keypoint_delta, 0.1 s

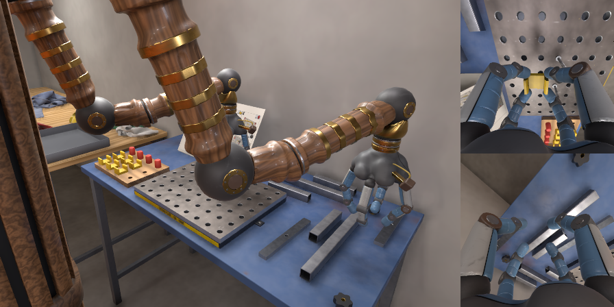R 364 449 665, 0 100 0, -74 0 67, 59, tips 0 -40 179, 39 0 179, 0 40 179, -40 0 179. L -7 461 1010, -1 100 0, 5 0 -100, 44, tips 0 32 178, 32 1 178, -2 -32 178, -32 -1 178. Base. Camera 1454, 0 39 92, 100 -1 0

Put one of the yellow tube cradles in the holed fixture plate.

R500500500504500497497500503t500500500i500500500m500500500r500500500 L546517489502500514504500484t500493498i492493497m506509496r509507496 B500500500
